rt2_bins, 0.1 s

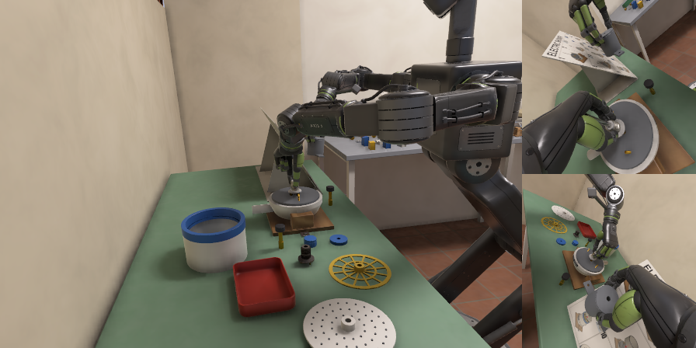R 399 -141 191, 11 13 -98, 62 76 18, 49, tips 15 15 124, 23 78 126, 7 79 126, -10 42 56, -22 42 51. L 484 70 117, 1 -1 -100, -12 99 -1, 16, tips 14 -30 124, 23 -61 126, 5 -62 125, -10 -43 56, -22 -41 51. Base. Camera 519 1033 457, 6 -95 -31, -100 -4 -7

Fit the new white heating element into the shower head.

0 128 128 128 128 128 128 165 128 128 128 128 128 128 128 128 128 128 128 128 128 128 128 128 128 135 128 128 128 188 128 132 128 128 124 128 128 124 128 128 128 129 128 128 128 128 128 128
